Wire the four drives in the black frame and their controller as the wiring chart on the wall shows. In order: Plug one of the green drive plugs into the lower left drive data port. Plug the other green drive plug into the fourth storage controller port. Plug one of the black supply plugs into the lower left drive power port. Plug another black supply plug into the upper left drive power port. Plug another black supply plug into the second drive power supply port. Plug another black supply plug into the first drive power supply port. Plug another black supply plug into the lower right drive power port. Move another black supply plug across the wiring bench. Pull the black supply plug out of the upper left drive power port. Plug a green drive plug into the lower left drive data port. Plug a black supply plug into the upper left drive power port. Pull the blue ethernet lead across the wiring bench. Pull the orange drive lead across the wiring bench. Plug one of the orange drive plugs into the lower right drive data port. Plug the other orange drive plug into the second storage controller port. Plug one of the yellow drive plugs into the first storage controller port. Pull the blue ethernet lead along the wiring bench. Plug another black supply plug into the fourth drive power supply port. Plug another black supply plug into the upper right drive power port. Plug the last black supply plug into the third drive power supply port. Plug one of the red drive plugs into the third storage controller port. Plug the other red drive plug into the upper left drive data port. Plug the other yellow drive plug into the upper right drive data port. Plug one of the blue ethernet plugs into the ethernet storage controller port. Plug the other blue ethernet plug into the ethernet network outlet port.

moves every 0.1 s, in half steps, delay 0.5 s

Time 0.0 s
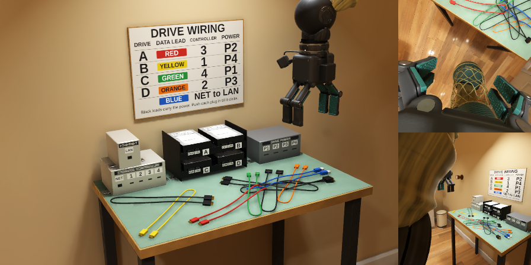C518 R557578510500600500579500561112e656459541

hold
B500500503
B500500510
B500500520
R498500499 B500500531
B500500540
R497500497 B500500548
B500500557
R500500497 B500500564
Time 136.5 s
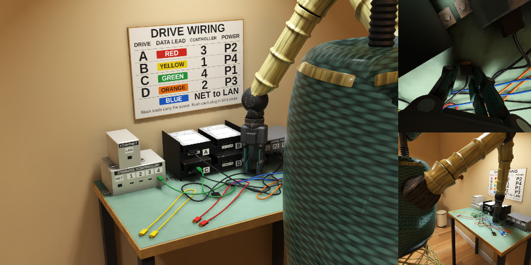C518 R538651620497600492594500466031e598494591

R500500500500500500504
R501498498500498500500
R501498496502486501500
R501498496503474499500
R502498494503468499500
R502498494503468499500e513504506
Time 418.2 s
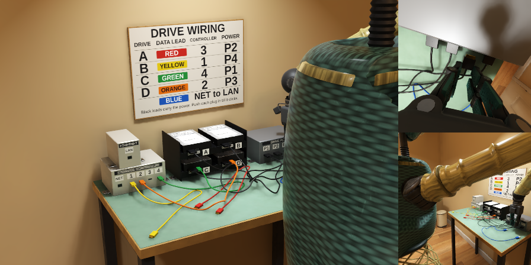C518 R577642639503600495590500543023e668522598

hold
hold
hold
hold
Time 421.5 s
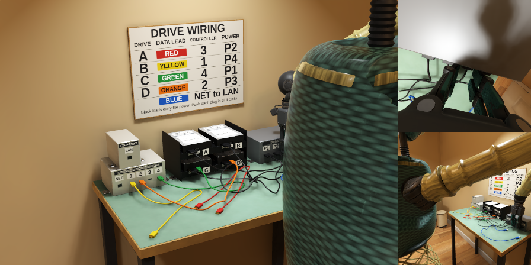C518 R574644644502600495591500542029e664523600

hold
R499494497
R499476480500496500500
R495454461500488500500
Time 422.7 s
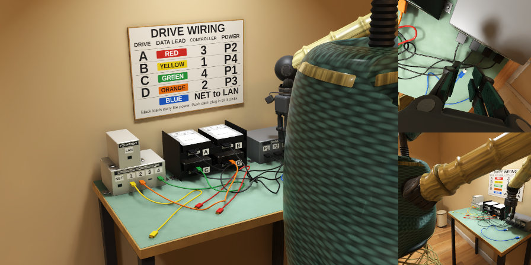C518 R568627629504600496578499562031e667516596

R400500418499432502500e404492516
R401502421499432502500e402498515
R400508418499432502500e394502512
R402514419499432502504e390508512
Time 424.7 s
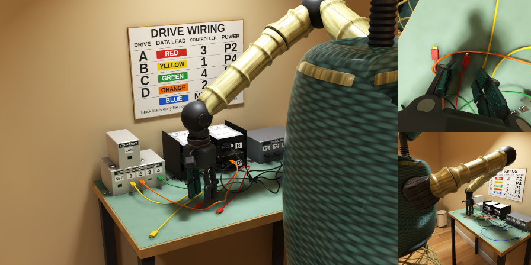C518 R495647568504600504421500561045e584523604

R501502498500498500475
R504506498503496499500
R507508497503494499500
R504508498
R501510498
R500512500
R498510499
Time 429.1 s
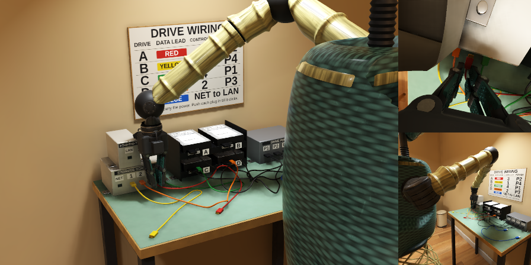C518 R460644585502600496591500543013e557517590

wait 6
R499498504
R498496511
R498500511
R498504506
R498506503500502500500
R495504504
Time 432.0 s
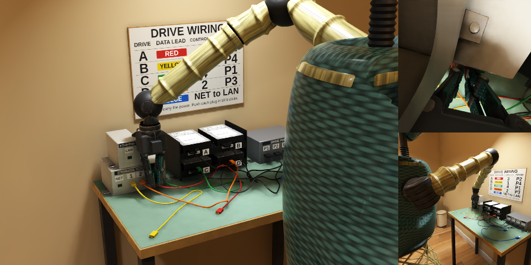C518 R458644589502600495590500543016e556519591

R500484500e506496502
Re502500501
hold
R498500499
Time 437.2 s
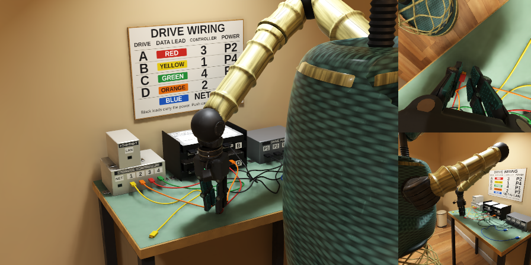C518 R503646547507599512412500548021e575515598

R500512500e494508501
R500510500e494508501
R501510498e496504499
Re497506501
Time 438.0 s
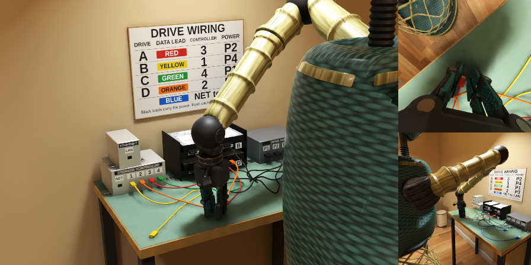C518 R503651547507599512412500548021e572519599

hold
hold
R505500510
R512498522
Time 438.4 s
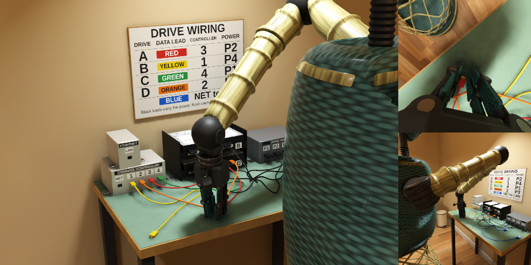C518 R503651547506599512412500548021e573519599

R516498527
R514500526
R512500525
R512500525e527502510
R514500526e527504510
R515500524e523500508
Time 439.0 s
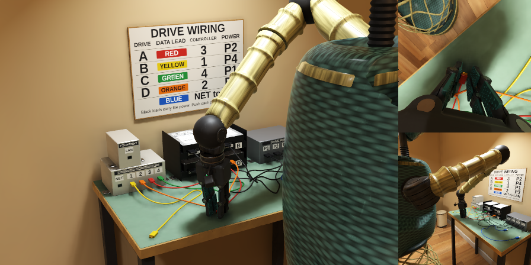C518 R505651550507599512412500548021e575519600

R509496515e517498504
R502496504500500500491
R498498499
hold
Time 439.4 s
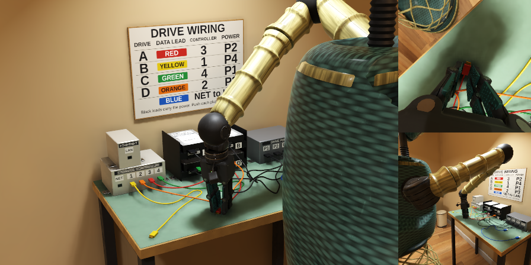C518 R508651555507599512412500548021e581519601

hold
R500500500500500500493
hold
hold
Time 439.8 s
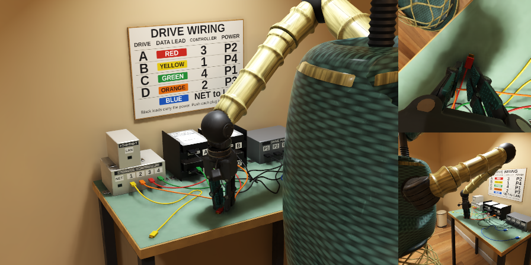C518 R510651558506599512412500548018e584519603

hold
R508498488
R515496477
R522492469
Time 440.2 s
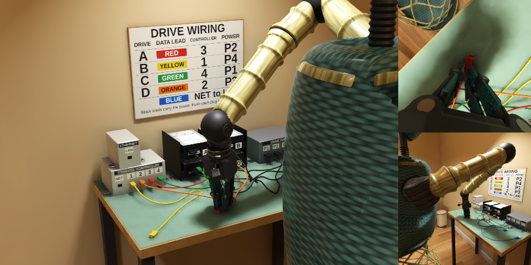C518 R509651558506599512412500548013e584518603

R528486468e508486495
R529476474e517482497
R524466485e525476495
R513456494500504500500e529472493
R502450504501510498500e529472493
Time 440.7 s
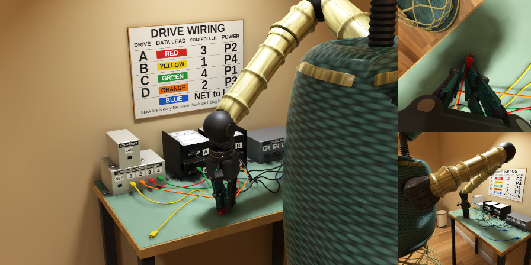C518 R512650555506599512412500548013e584517602

R496434514499518497500e534464489
R490422522499528497500e540458486
R487426535501546498500e536462485
R483444544501560498500e525472488
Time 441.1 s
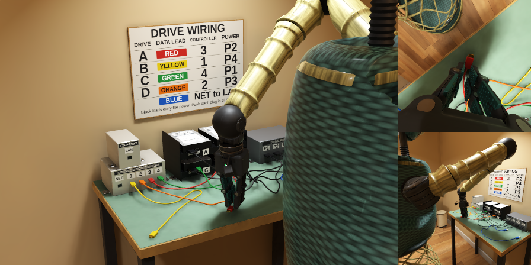C518 R517644550506599512412500548013e587513601

R481462552501568498500e515480491
R479476553501570498500e507488493
R481486552501570498500e501494496
R481490552501570498500e498496496
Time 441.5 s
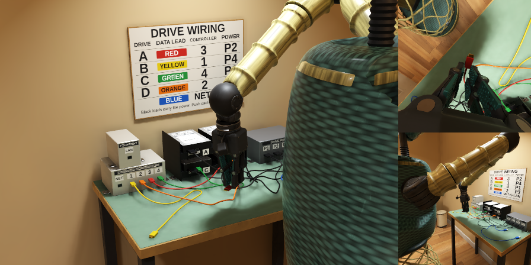C518 R516629554509599511422500563013e595505599

R481494552501568498500e497496498
R481498552501568498500e495498497
R481500555501570498500e496500499
R479500553501570498500e496502499
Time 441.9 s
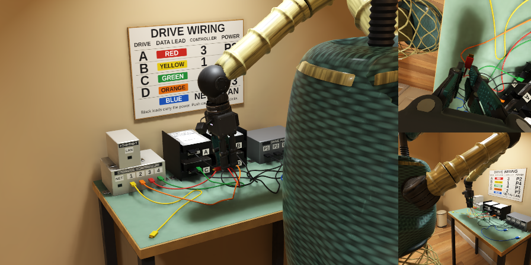C518 R512622565514599505463501593013e600501597

R478500555501570498500e494504501
R477502557501570498500e494504501
R478506560500570500500e493506503
R478508560500568500500e492508505
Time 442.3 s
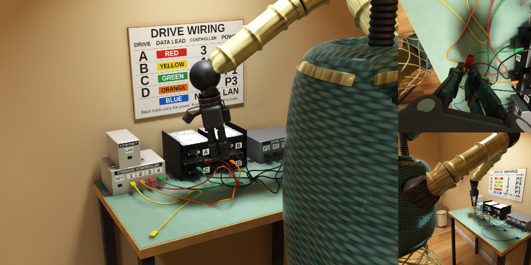C518 R508621577516599497515500599013e599500596

R478510555500558500500
R481512547500544500500
R485512533500528500500
R490508522500516500500
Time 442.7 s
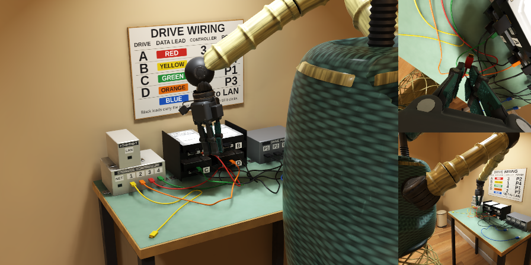C518 R503621589514598489563500578013e598501596

R495504511502508501500
hold
hold
hold
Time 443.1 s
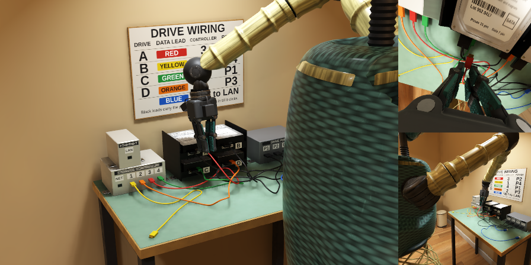C518 R499623600509598484588500547013e596503597

hold
hold
hold
hold
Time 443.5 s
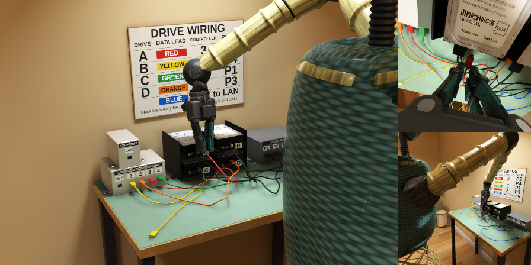C518 R498624603508598484591500542013e595504598

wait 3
R494500506498500499500
R491500513
R492504512
R494506506
R495506504
R497504505e498510506
R498504506
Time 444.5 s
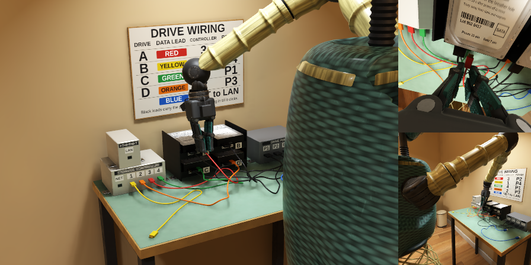C518 R497624603508598483591500542013e594504598

R499502509
R496502509
R493502510
R494502513
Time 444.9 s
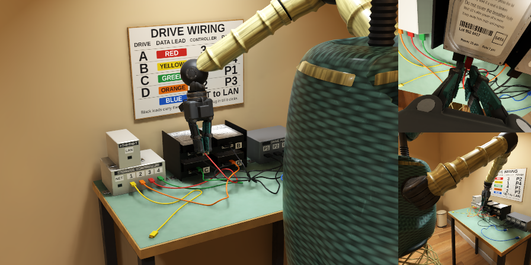C518 R496625605508598483591500542013e593506598

R494502513
R494502513
hold
hold
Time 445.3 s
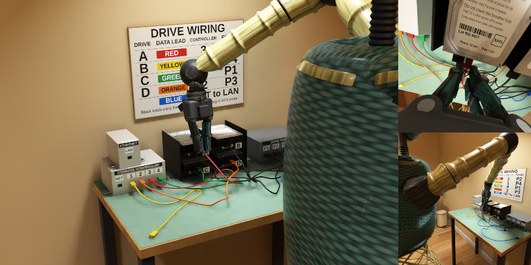C518 R496625606508598482591500542013e593507599

R499502502
R502502494
R502500494
R502500494
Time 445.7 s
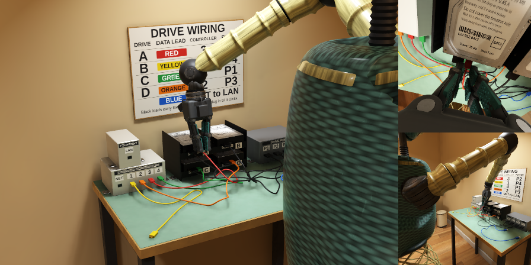C518 R496625606509598482590500543013e592507599

hold
hold
R501500496498500499510
R501500496500500500505
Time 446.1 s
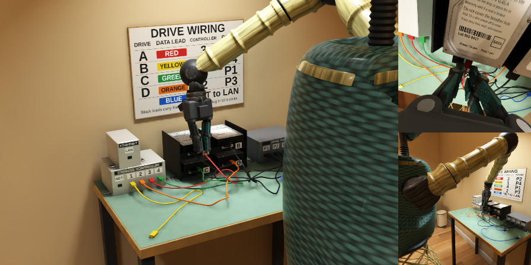C518 R496625606508598484591500542013e593506599

R508500481
R514500468502500501500e510488495
R511512472517500506500e505470482
R504522491532500514494
R499516497524500511500
R499502502
R499500509500500500504
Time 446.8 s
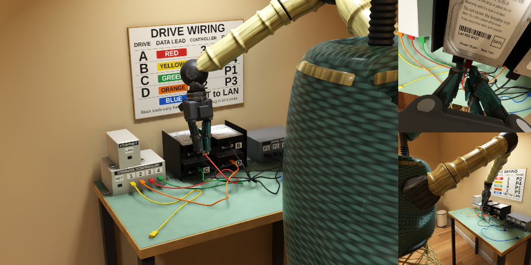C518 R496625605507598484591500542013e593505598

R496500514
R492500512
R492500509
R492500512
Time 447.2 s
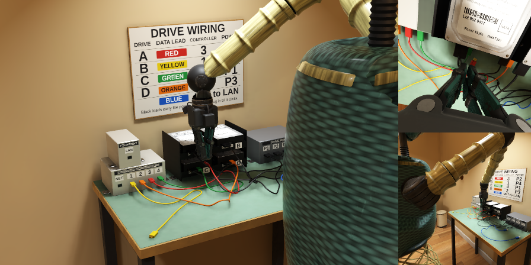C518 R497629602501600500591499542005e592498593

R491500513
hold
R492500512
hold
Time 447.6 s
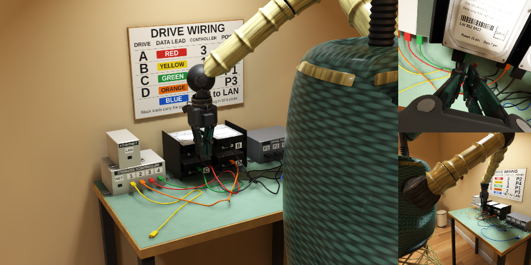C518 R497629604501600500591499542007e592499593

hold
R497500501
R503498492
R504494486e510488495
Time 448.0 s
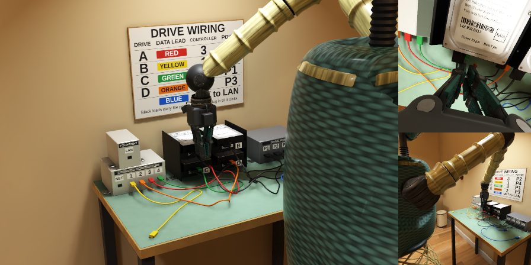C518 R497629604501600499590499543006e591499594

R508486484502500501527
R517476485
R525470488
R518478490
hold
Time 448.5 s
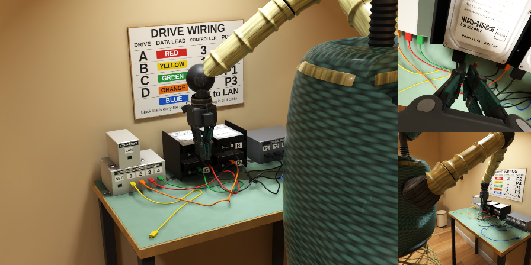C518 R497628604501600499591499542007e592498593

hold
hold
hold
hold
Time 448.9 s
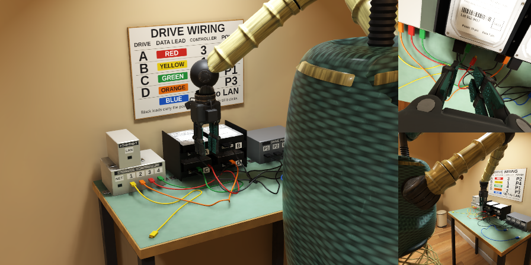C518 R500624601500600500591500542034e596494591

hold
hold
hold
R511506476496506499494
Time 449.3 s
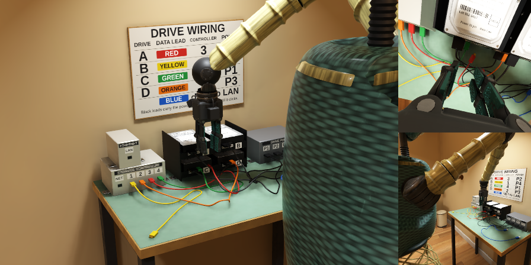C518 R501623600500600500591500542034e597494591

R521514454492512497486e506496499
R522534452494516498500e493502500
R514552464497516498500e479512503
R506564480497512498500
R503564492498508499500
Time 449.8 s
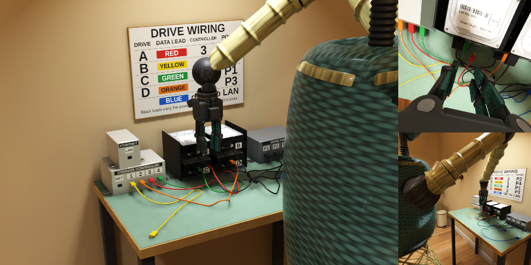C518 R501623600500600500591500542034e597494591

R501554498
R501544498
R500526500
R500510500
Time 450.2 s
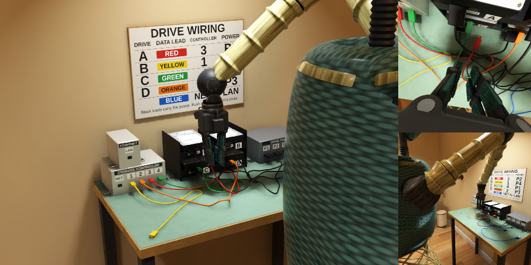C518 R505632591502600495595500532020e595494591

hold
R501500498
hold
hold
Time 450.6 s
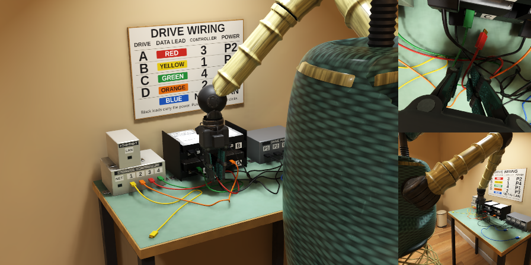C518 R505643590502600495596500529020e588499593

hold
hold
hold
R498484499500500500494e512498503
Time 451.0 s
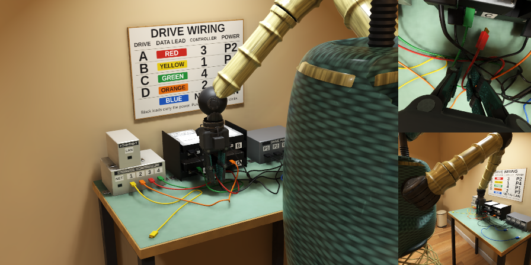C518 R505644590502600495596500529020e588499593

R498472499500500500480
R498478499
hold
hold
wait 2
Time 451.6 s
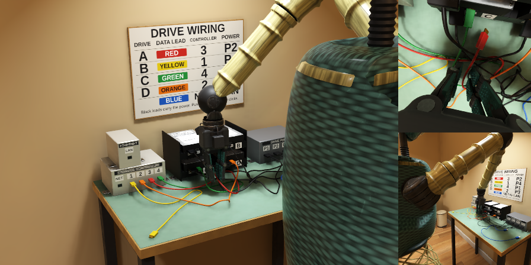C518 R505642590502600495596500529014e588499593

hold
R500500500
hold
hold
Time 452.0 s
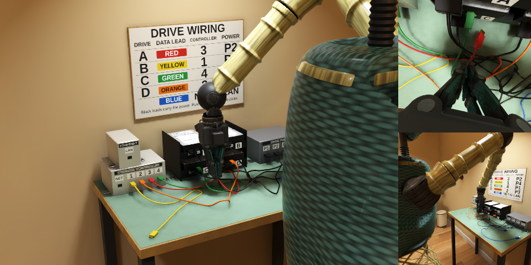C518 R505640590502600495596500529003e590498593

hold
hold
hold
R502480497500492500500
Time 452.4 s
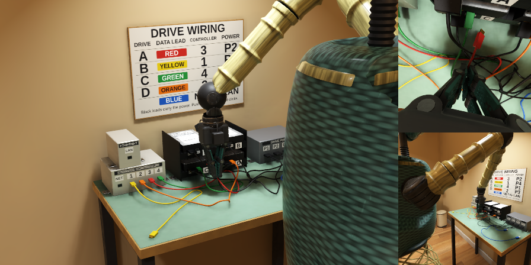C518 R505640590502600495596500529003e590498593

R507458493500480500500
R516448487500462500500
R525452480500444500500e555494507
R529466478500434500500e553506513
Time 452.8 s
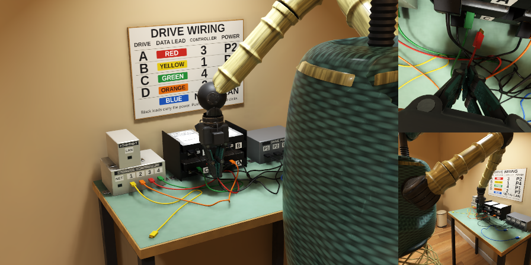C518 R505640590502600495596500529003e590498593

R526482479500434500500e541510515
R524494478498434499500e529514514
R521498478498434499500e525516514
R521502478500434500500e523518513
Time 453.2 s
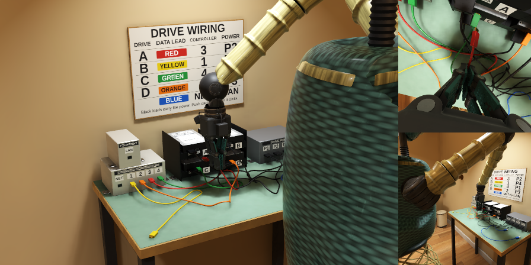C518 R508632588502600496587500549003e595495592

R519504479500434500500e520518513
R519508479500434500500e517518514
R519508479500434500500e516516513
R519508479500434500500e514516512
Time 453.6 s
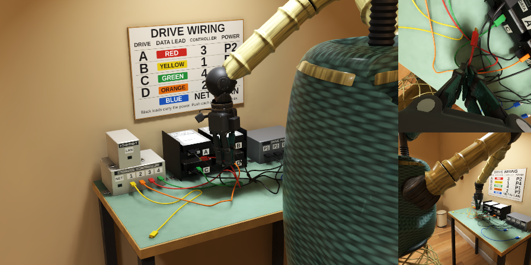C518 R513628583504600497553500585003e605497595

R517510478500432500500e514518512
R517512478500432500500e512518510
R515516477500434500500e510518511
R514520475500434500500e505518510
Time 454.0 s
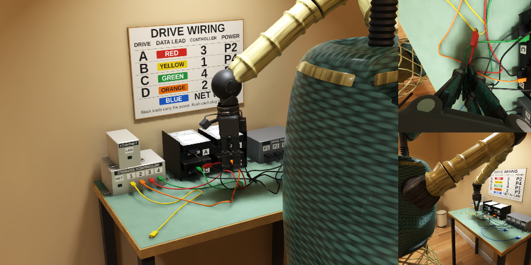C518 R518629579505600500505500600003e609500597

R513524473500434500500e500520512
R510534471500434500500e491524513
R509542468499434502500e484528513
R506550473499446502500e479530515
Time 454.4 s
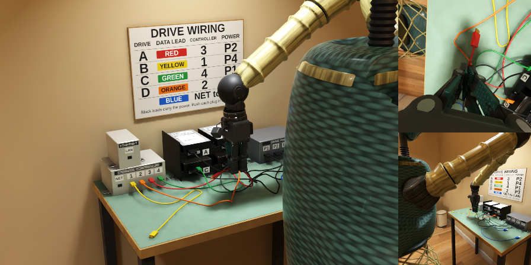C518 R521632574505600502456500590003e612504600

R505550482500462500500e474532514
R502540489500478500500
R502528497500490500500
R503514499
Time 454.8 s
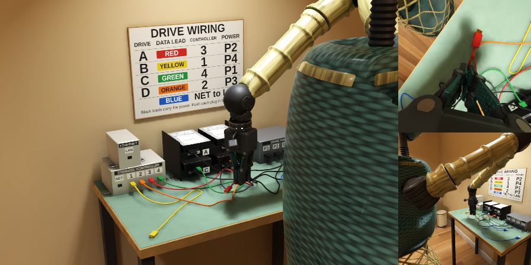C518 R524638568503600504418500557003e612508602

hold
hold
hold
hold
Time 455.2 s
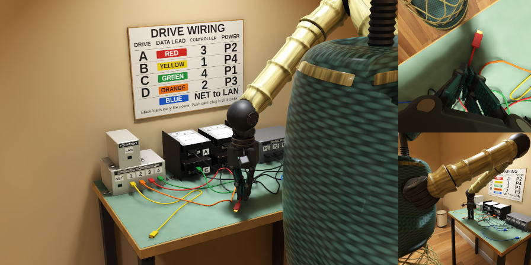C518 R525648565502600505406500534003e607515605

hold
hold
R499508502
R499514502500500500521
